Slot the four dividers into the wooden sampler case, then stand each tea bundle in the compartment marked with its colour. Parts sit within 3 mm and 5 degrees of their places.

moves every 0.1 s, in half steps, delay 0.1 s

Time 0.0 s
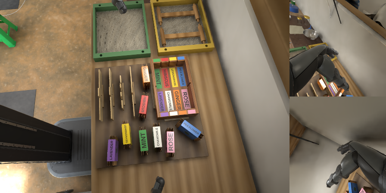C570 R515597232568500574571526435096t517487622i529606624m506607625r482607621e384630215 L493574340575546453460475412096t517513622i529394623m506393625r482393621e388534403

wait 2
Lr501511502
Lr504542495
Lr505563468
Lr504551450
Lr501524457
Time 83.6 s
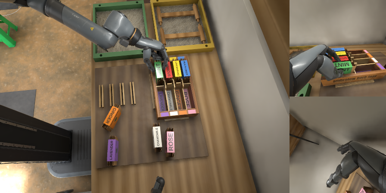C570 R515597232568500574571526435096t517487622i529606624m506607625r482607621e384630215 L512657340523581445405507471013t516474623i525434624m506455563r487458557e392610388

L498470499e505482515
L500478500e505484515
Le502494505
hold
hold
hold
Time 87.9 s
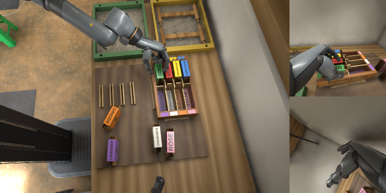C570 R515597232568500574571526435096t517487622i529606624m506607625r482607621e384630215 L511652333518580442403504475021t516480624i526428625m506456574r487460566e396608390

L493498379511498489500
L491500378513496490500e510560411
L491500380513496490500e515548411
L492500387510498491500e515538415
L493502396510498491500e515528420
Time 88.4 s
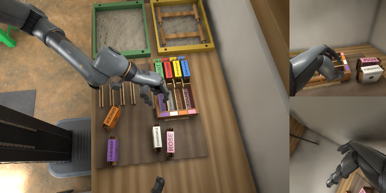C570 R515597232568500574571526435096t517487622i529606624m506607625r482607621e384630215 L509652300526584452405515474022t516480624i526428625m506456574r487460566e398625367

L494504413509498493500e514520434
L494506429e512512449
L496508446503500497500
L498510467
L499508482
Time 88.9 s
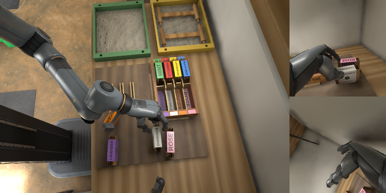C570 R515597232568500574571526435096t517487622i529606624m506607625r482607621e384630215 L508654277531586459406522474022t516480624i526428625m506456574r487460566e402630349

hold
hold
hold
hold
L502516501t501495500i500503500
L502532501t501493500i500505500
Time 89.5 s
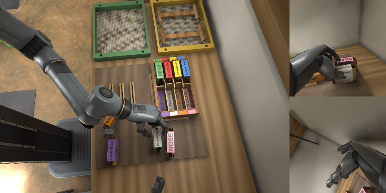C570 R515597232568500574571526435096t517487622i529606624m506607625r482607621e384630215 L508655275531586459406522474022t516480624i526428625m506456574r487460566e402631348

L502532501i499505500
L499526502t500494500i500505500
L499516502t500498500
Lt500497499i500504499
Lt500493498i499508498m500500497r500500498
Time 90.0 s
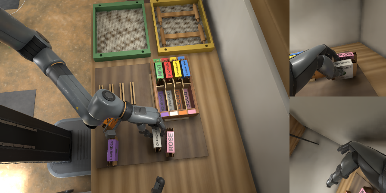C570 R515597232568500574571526435096t517487622i529606623m506607625r482607621e384630215 L508662276531586459406522474012t517473624i525433625m506456574r487460566e401631347

L498500499t500490497i499510497r500500497
L492494499498500504500m500500497
L486488498498498506500t501489498i499511497m500500497r500500497
L481490499497498507500t503490498m500500497r500500497
L479494498497500507500m500500497e494500509
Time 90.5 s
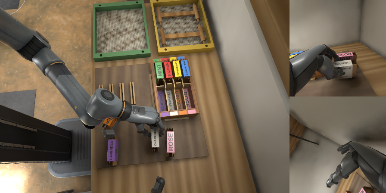C570 R516597232568500574571526435096t517487622i529606623m506607625r482607621e384630215 L506661275529586458406519473010t515472623i525435625m506456570r487460563e399631347

L487502499498500504500t503489497m500500497r500500497
L496508500
Lm500500497r500499497
L500502500
hold
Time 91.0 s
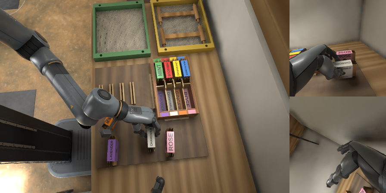C570 R516597232568500574571526435096t517487622i529606624m506607625r482607621e384630215 L503661275527586457405516473010t516472623i525435625m506456566r487460559e398631348

Lm500499498r500499499
L500500500499500502500
L500500500499498502500
L500500500499496502500t503489497r500499499
L500500500500494504500
hold
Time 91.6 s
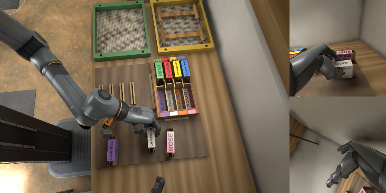C570 R516597232568500574571526435096t517487622i529606624m506607625r482607621e384630215 L503661275527586457405515471010t516472623i525435625m506455563r487458557e398631347

L500500500499498502500
hold
hold
hold
Lt502495499i500505499
L500502500t500500501i500501500
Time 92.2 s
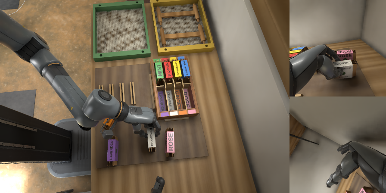C570 R515597232568500574571526435096t517487622i529606624m506607625r482607621e384630215 L503661275526587457406513469010t516472623i525435625m506455563r486457556e399632346

Lt500501500i500499500
Lt500501500i500498500
Lt500501499i500498500
L500498500t500502500i500497500
L500480500t501508500i501492500m500501504r500501504
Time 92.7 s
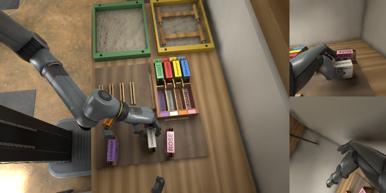C570 R515597232568500574571526435096t517487622i529606624m506607625r482607621e384630215 L503662275526587458406513469014t516474623i525432625m506455563r486457556e399632346

L502458501i501493500m500500506r500501505
L517438496500506500500m500500506r500500506
L536432491500514500500m500500506r500501506e555488509
L557452487500516500500m500501505r500501505e571484507
L569486485500516500500m500501504
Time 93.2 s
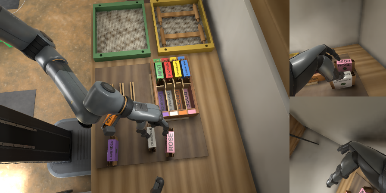C570 R515597232568500574571526435096t517487622i529606624m506607625r482607621e384630215 L509648274523587456404513475025t517482624i526425625m506456571r487459564e405630347

L558514485500512500500
L539530490500508500500r500500501
L517532496m500500501e516494504
L503524499e508494512
hold
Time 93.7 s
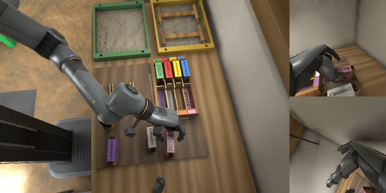C570 R515597232568500574571526435096t517487622i529606624m506607625r482607621e384631215 L520653271519587454402513483025t517482624i526425625m506457575r487459566e417627346

L499504502
L500502500500502500500
hold
hold
L500516500t500497500i500503500
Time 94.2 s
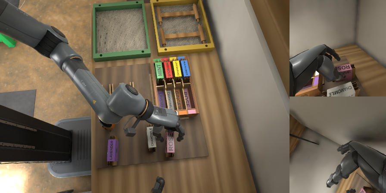C570 R515597232568500574571526435096t517487622i529606624m506607625r482607621e384630215 L520654271519587454402513484025t517482624i526425625m506457575r487459567e418626347

L501530503t500491500i499509500
L501532503t500491500i499510500
L500526500t501495499i500504499m500500499r500500499
L498514499t500499500i500502500m500499500r500501500
Lt500501500i500502500
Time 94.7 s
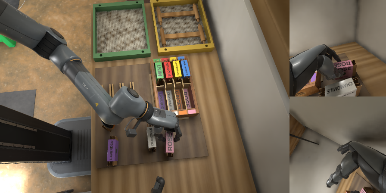C570 R516597232568500574571526435096t517487622i529606624m506607625r482607621e384630215 L520661271519587454402513484013t517474623i525433625m506456575r487459566e416627346

L500500500t500497499i499506499m500500499
Lt500492498i499510497m500500497r500500497
Lt501490498i499510497
L500496500m500500497r500500497
L500476500m500500497r500500497
